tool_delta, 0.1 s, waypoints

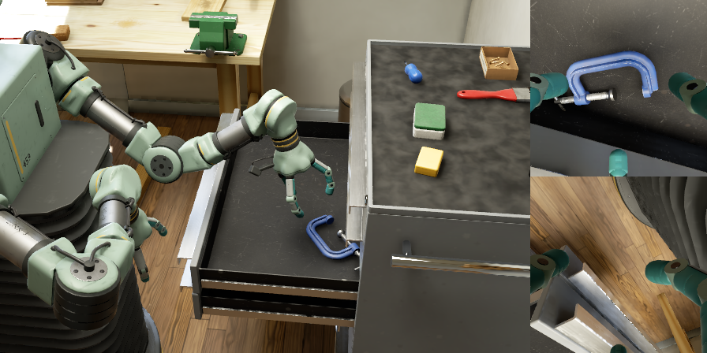R -289 1001 970, 0 98 19, -41 -17 90, 96, tips 0 -53 147, 29 17 147, -71 41 146. L 83 989 1144, 30 95 -11, -59 28 76, 91, tips 0 54 147, 46 -27 147, -46 -27 147. Camera 1774, -1 63 78, 100 1 0

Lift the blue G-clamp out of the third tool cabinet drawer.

R500500500500501500490t500505500i489494500m500500500 L514488512504500522501t500500500i500500500m500500500
